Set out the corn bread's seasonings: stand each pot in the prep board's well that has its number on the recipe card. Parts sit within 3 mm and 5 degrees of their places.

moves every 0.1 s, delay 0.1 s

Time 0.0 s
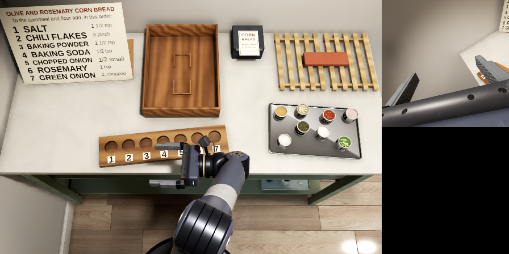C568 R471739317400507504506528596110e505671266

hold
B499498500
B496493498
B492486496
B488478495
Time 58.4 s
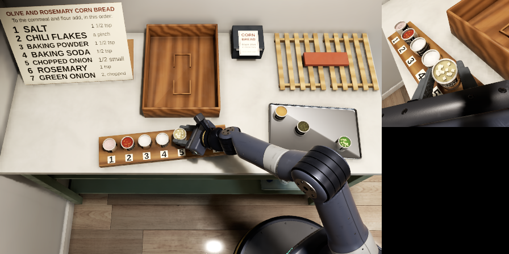C568 R487785356428562532541500591044e570685297

hold
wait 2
R501500500
R501503500
R502506500
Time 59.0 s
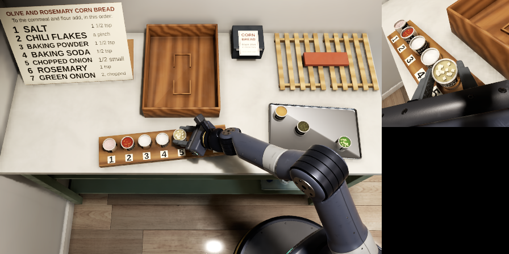C568 R487786356428562531540500592044e569686298

R502508500
R501509500
R501509500
R501505499
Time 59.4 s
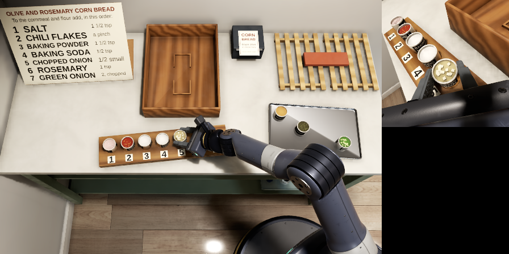C568 R488790356428562531540500592044e568688299

R501503499500500500510
R501501499500500500506
hold
hold
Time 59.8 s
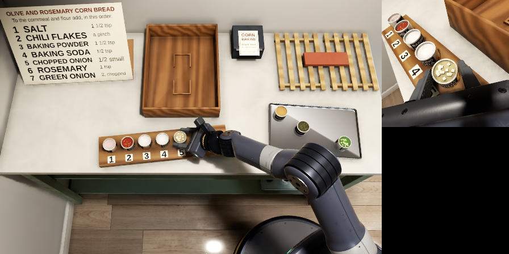C568 R487792356428562531540500592050e567689300

R501497500
R501488500
R503479500
R511476500500502500500
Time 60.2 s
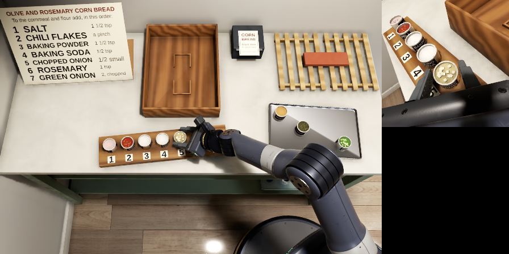C568 R487789356428562531540500592050e568688299

R521479500500504500512
R535487501500507500500
R547495502500509500500
R553498503500510500500
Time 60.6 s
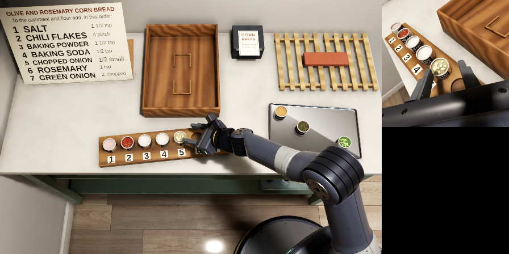C568 R499782356431562537547500588050e574681295

R554499503500511500500
R555500502501511500500
R554500502501511500500
R554499503500510500500
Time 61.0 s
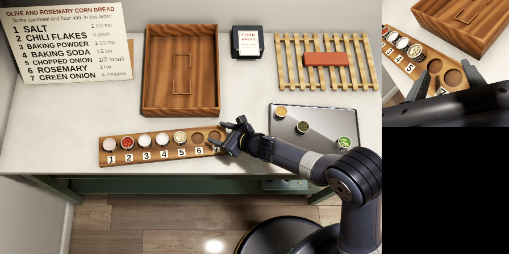C568 R522782357437562548561500580062e584675293

R555499503500511500500
R553500502500511500500
R553500502500510500500
R555500502500510500500
